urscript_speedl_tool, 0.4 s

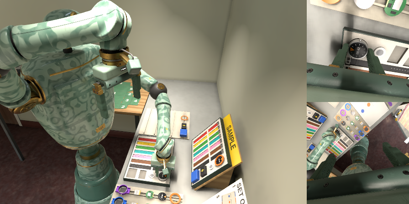R -89 302 458, 3 100 -2, -64 0 -77, 110. L 41 845 632, 0 100 0, -98 0 17, 43. Base. Camera 885, 0 55 84, 100 1 0

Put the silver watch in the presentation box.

speedl(in_tool([0.000, 0.000, 0.000, 0.00, 0.00, 0.00]), a=5) # right
rq_move(0) # right
speedl(in_tool([0.001, -0.001, 0.008, 0.00, 0.00, 0.00]), a=5) # left
rq_move(176) # left
set_base([0.000, 0.000, 0.000])
